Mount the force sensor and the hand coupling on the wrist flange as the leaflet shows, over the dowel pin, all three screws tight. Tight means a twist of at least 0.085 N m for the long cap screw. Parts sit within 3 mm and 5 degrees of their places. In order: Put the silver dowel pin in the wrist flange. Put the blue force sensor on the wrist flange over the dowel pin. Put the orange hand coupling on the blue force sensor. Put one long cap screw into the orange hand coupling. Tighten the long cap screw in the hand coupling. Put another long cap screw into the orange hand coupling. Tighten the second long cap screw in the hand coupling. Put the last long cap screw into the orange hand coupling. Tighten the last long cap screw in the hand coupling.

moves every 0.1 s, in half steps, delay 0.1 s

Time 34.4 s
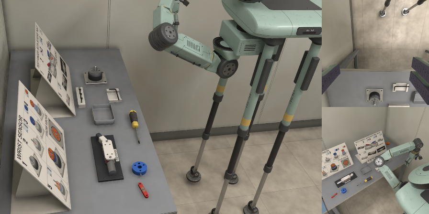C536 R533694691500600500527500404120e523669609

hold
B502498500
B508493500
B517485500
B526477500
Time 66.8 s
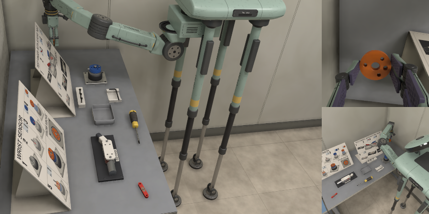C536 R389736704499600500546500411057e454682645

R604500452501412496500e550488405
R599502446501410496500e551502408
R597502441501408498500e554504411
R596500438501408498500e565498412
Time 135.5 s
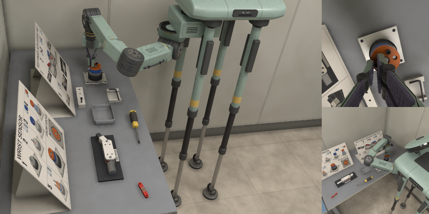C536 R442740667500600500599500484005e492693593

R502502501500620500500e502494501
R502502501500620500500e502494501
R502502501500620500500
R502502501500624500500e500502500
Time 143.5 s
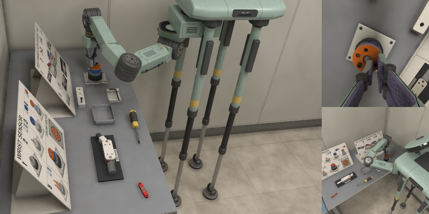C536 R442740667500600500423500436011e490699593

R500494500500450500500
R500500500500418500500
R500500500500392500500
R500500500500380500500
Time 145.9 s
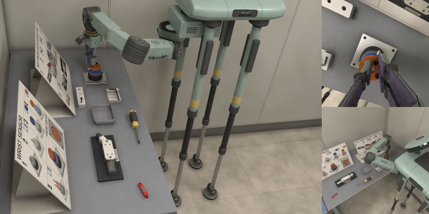C536 R442739667500600500429500571013e497679595

R503514499500428500500e497514497
R502512501500462500500e497514497
Re498504499
hold
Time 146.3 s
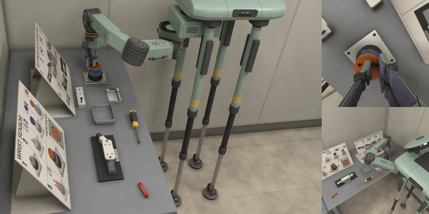C536 R443741667500600500406500534013e496681594

R500500500500500500500
hold
R500500500500500500494
hold
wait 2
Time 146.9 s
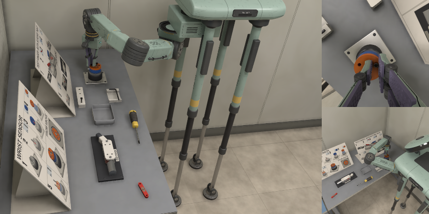C536 R443741667500600500406500534009e496681594

R500500500500508500500
R501500498500548500500
R501500498500594500500
R499500497500616500500
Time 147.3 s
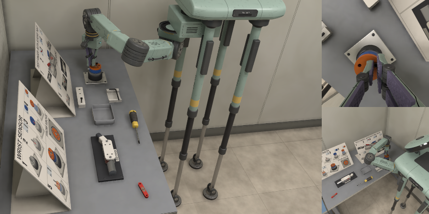C536 R443741667500600500411500546006e496682594

R499500497498622499500e482548496
R498502499498622499500
R498502499500624500500
R498502499500622500500e498508499
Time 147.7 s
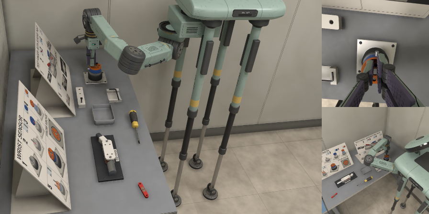C536 R442741667500600499476500597006e493691593

R498502499500624500500
R498502499500624500500e500500500
R498502499500622500500e502494501
R500502500500624500500
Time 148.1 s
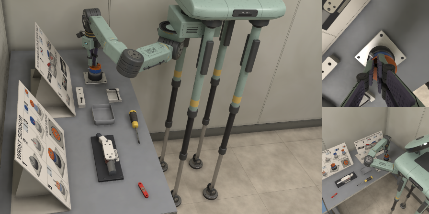C536 R442741667500600500558500581005e492694593

R499502502498624499500e500494500
R499502502498622499500e497496501
R499502502500624500500
R500502500500622500500e499500502
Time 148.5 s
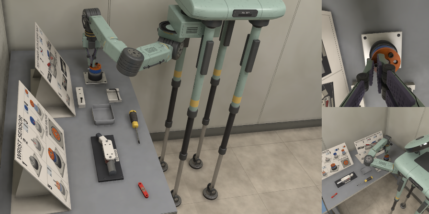C536 R442741667500600500600500507005e492693593

R500502500500622500500
R502502501500622500500e502494501
R502502501500624500500e502494501
R502502501498622499500
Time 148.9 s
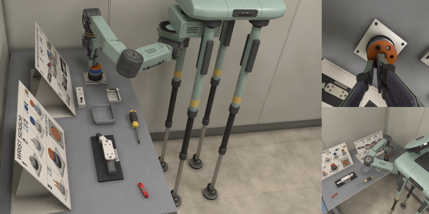C536 R442741667500600500569500428005e492694593

R502502501498624499500e500498500
R502502501500624500500e499500502
R503502499500624500500
R503502499500622500500
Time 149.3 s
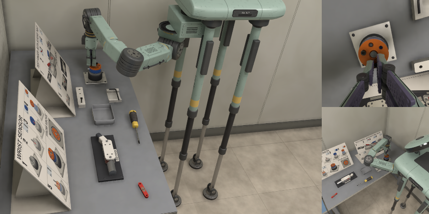C536 R442741668500600500489500401005e492693593

R503502499500616500500
R501502498500574500500
R500502500498530499500
hold
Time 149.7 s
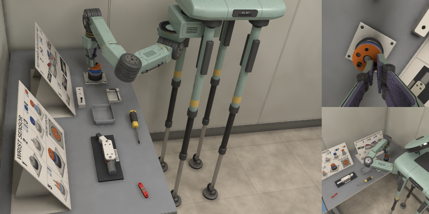C536 R443741667500600500425500434005e490700593

hold
R501494498500498500507
R499486497500496500500
R499486497500476500500
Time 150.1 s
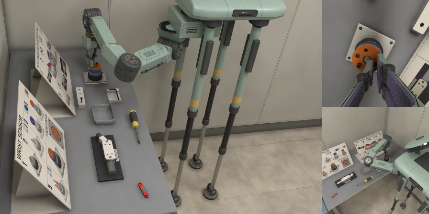C536 R443741667500600500423499436006e490700593

R498492499500450500500
R500500500500416500500
R499500502502392501500
R500500500502380501500e517456500
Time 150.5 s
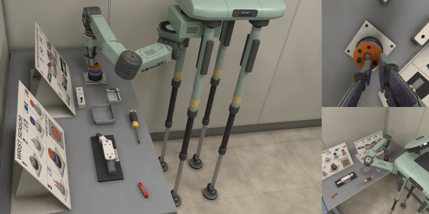C536 R442739667500600499448499415013e491696593

R500500500500378500500
R500500500500378500500
R498500499502376501500
R498500499502376501500
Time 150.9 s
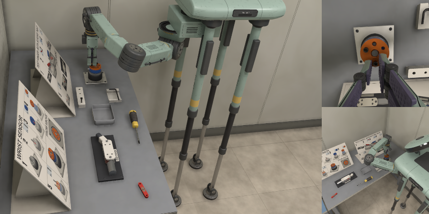C536 R442739667500600499530499405013e494687594

R500500500500376500500
R500500500500378500500e508480503
R500500500500378500500e506490500
R500500500502376501500e499510497
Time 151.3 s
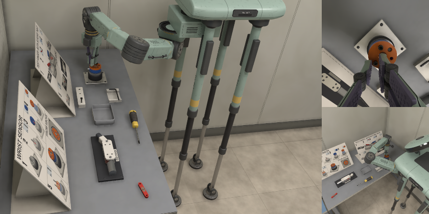C536 R442739667500600499593500462013e496679595

R501498498500376500500e504494499
R500500500500378500500e499504497
R501500498500378500500e501496503
R500500500500378500500e499508497
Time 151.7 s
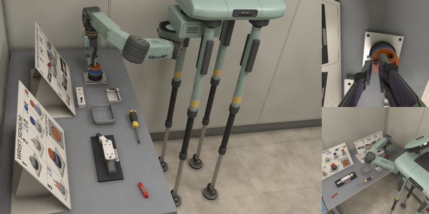C536 R442739667500600500588500548013e496679595

R501500498500376500500e504494501
R500500500500378500500e498504499
R500500500500374500500e502494501
R499500502500378500500e499506497
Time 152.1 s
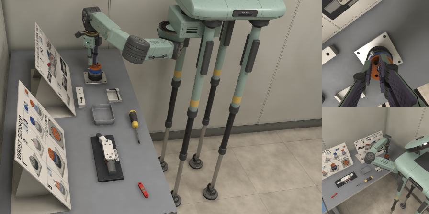C536 R442739667500600500520500598013e497679595

R502500501500376500500e501496503
R502500501500378500500e500502500
R501502498500384500500e504492501
R500508500500404500500e500498500
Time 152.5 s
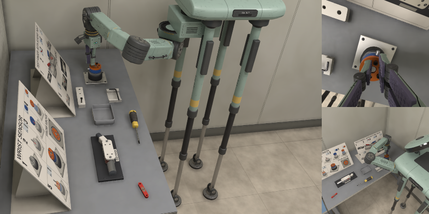C536 R442739667500600500437500577013e497679595

R503514499500428500500e497514497
R502512501500462500500e493524495
Re497514497
R500500500500498500500
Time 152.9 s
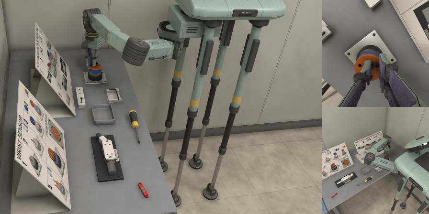C536 R443741667500600500407500536013e497681594

hold
R500500500500500500494
hold
hold
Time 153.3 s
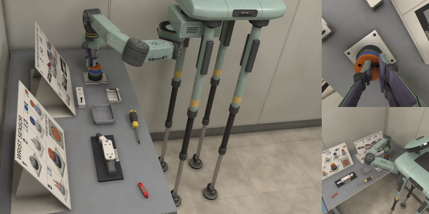C536 R443741667500600500406500534013e496681594

hold
R501500498500508500500
R501500498500548500500
R501502498498592499500
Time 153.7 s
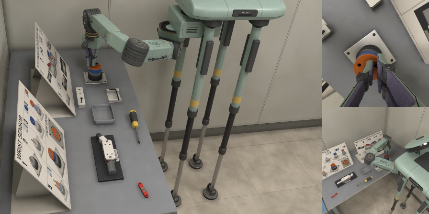C536 R443741667500600500407500536006e496682594

R501502498498618499500e483546494
R500502500500622500500
R498502499500624500500
R498502499500626500500
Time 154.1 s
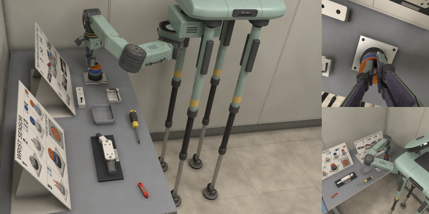C536 R442741667500600500455500589006e494689593

R498502499500624500500e495510502
R500502500500622500500
R500502500500624500500e499498502
R499502502498626499500e497498501
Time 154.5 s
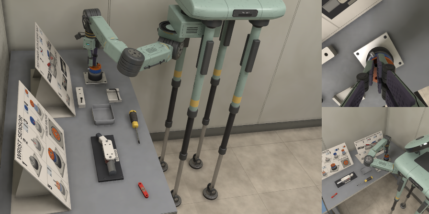C536 R442741667500600500539500592005e493693593

R499502502498622499500
R499502502500622500500e497504501
R499502502501624498500e500498500
R501502503500624500500
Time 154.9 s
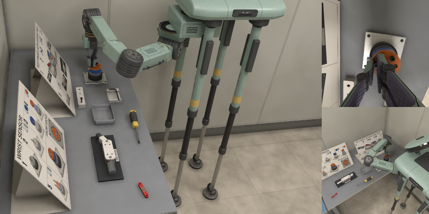C536 R442741667500600500596500529005e492694593

R501502503500624500500e499496502
R501502503500624500500
R501502503498624499500e500496500
R502502501499622497500e499494502
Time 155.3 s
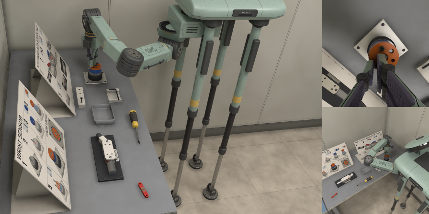C536 R442741667499600500583500444005e492694593

R502502501501620498500
R502502501501624498500e503496499
R502502501500624500500
R502502501500624500500e496516499
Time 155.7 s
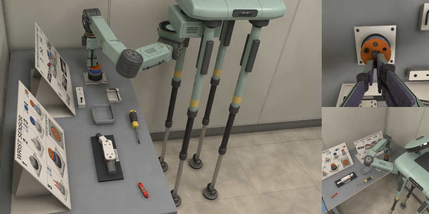C536 R442741668500600500511500401005e492694593

R503502499500624500500
R503502499500616500500
R502502501500574500500
R502502501500528500500
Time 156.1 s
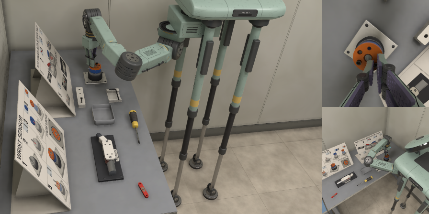C536 R443741668500600500432500427005e490698593

hold
hold
R500492500501498498507
R498486499501496498500
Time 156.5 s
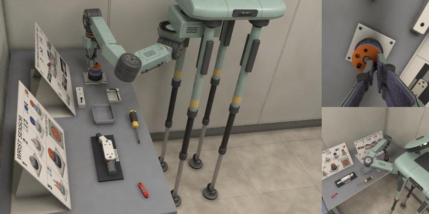C536 R443741667499600500423499436005e490700593

R498486499500476500500
R500494500500450500500
R500500500500418500500
R500500500500392500500
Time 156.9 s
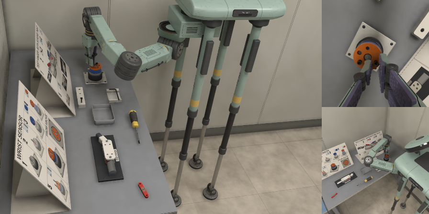C536 R442739667500600500435500424013e490697593

R501500498500378500500
R498498499500378500500
R498500499500374500500e518450502
R500500500500378500500
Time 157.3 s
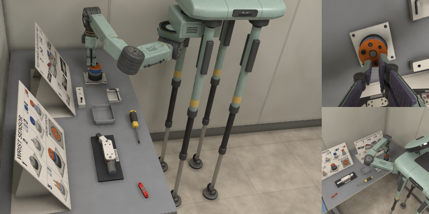C536 R442739667500600500510500401013e493690594

R500500500499378502500
R500500500499376502500
R500500500502376501500e508486501
R501500498502378501500e504496501
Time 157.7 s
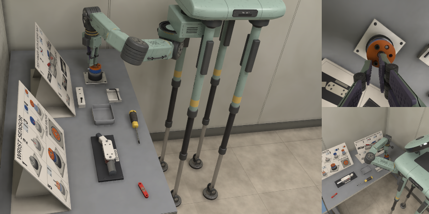C536 R442739667500600499583500444013e496679595

R498500499502376501500e499508497
R500500500500378500500e502494501
R500500500500378500500e498504499
R501500498500376500500e504494501
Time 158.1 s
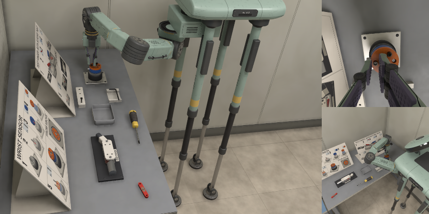C536 R442739667500600500596500528013e496679595

R500498500500376500500e501506496
R500500500500378500500e501494503
R500500500500378500500e498504499
R501500498500376500500e500502500
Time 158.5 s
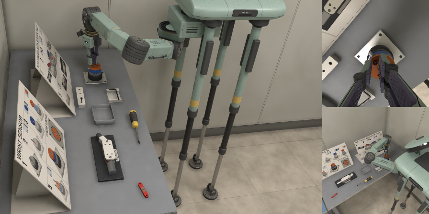C536 R442739667500600500540500591013e497679595

R502500501500376500500e499510497
R500500500500376500500e500500500
R500500500500376500500e497502501
R500502500500382500500e501492503
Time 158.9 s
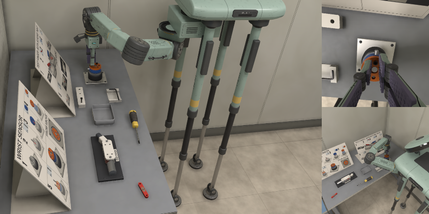C536 R442739667500600500454500589013e497680595

R502510501500402500500e496510499
R503514499500430500500e497516497
R502512501500462500500e497514497
hold
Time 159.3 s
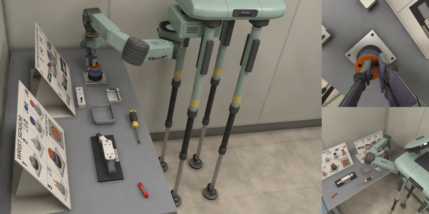C536 R443741667500600500408500539013e496681594

hold
hold
R500500500500500500487
hold
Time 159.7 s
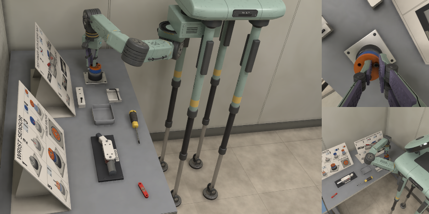C536 R443741667500600500406500533013e496681594

hold
hold
hold
hold
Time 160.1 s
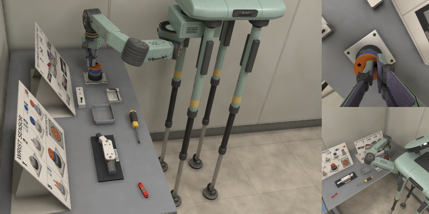C536 R443741667500600500406500533005e496681594

R500500500500508500500
R500500500500546500500
R501500498500588500500
R499500497500612500500
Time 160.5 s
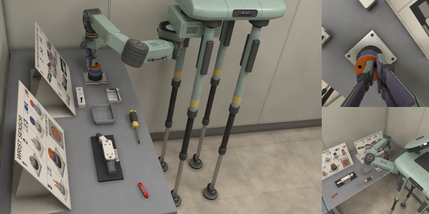C536 R443741667500600500414500552004e496682594

R499500497500618500500
R498500499500618500500e484546497
R498500499500618500500
R498500499500614500500e494518500
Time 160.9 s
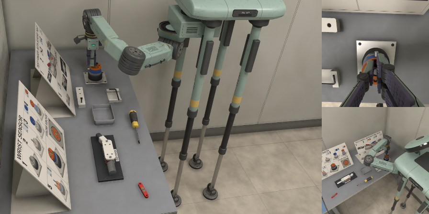C536 R442741667500600500482500598004e493691593

R498500499500616500500e497502503
R498500499500620500500
R498500499498616499500e495502502
R500500500498618499500e499492502
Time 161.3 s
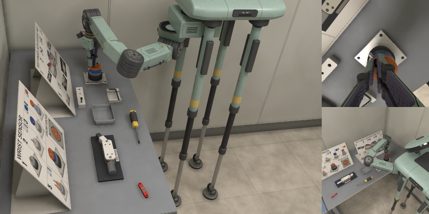C536 R442741667500600500559500580004e492694593

R499500502500618500500
R499500502500618500500e503494499
R500500500500616500500
R500500500500618500500e497500503
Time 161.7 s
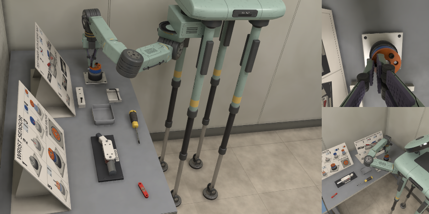C536 R442741667500600500600500509004e492694593

R500500500498616499500e499492502
R502500501500616500500
R502500501500616500500e498508499
R502500501500616500500e502492501
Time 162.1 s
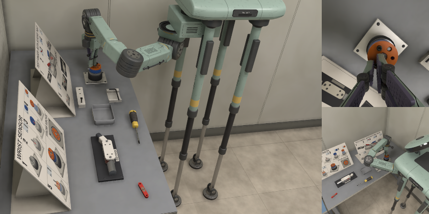C536 R442741668500600500574500433004e492694593

R502500501500616500500
R502500501500618500500e503496499
R503500499500614500500e504492499
R503500499500602500500
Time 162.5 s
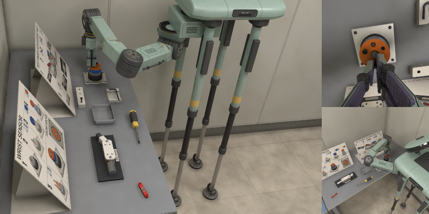C536 R442741668500600500501500400004e491694593

R501500498500588500500
R501500498500568500500
R501500498500556500500
R501500498500542500500
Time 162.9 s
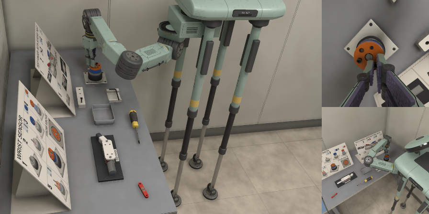C536 R442741668500600500446500416004e491696593

R501500498500532500500
R501500498500524500500
R501500498500518500500
hold
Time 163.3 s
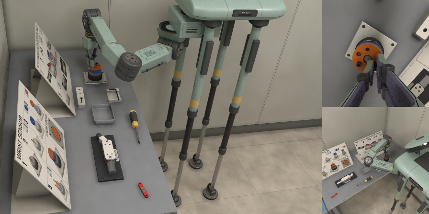C536 R443741668500600500429500429004e491699593

hold
hold
R501500498500500500514
R501500498500500500507
hold
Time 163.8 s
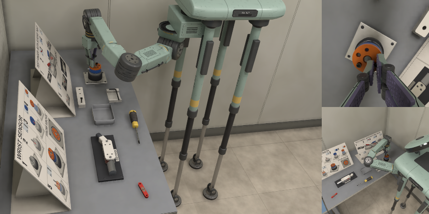C536 R443741668500600500427500431005e490699593

R500502500
hold
hold
hold
R498484493500500500503
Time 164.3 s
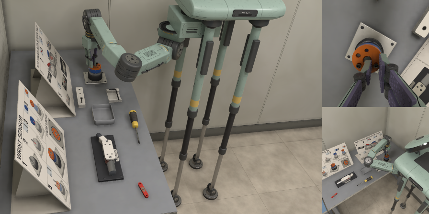C536 R443741667500600500427500431013e491699593

R498470480500496500500
R497468454500478500500
R498480434500456500500e552474478
R496490420500426500500e574446475
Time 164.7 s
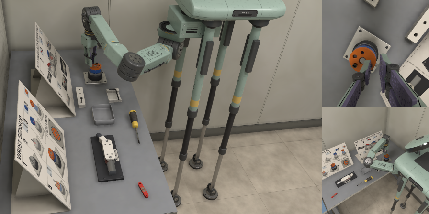C536 R442736661500600500434500425016e493697592

R497496425500404500500e572442481
R496498433500394500500
R496500437500392500500
R497500442498392499500
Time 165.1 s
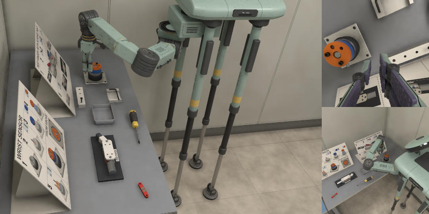C536 R441736646500600500496500400016e507688587

R498500446500394500500
R496500446500390500500e535484495
R498500446500392500500e533486497
R497500448498392499500
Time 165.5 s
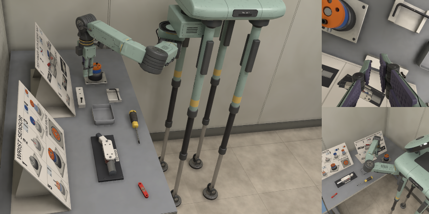C536 R441736635500600500567500426016e516684586

R497498448498394499500
R496500444499392502500
R497500442499392502500e530484500
R498504438500392500500e523492500
